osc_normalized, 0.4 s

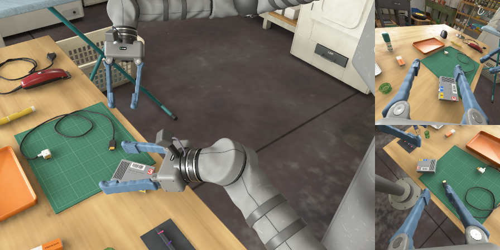R 594 -286 107, 3 65 -76, 100 -4 1, 42. L 573 -51 120, 89 -30 -35, -29 -95 8, 96. Camera 446 449 676, -2 -75 -66, -100 2 2

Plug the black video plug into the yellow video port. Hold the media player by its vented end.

[0.139, 0.117, -0.152, -0.036, 0.010, 0.053, 0.32, -0.062, -0.280, -0.226, 0.145, 0.218, -0.002, -0.55]
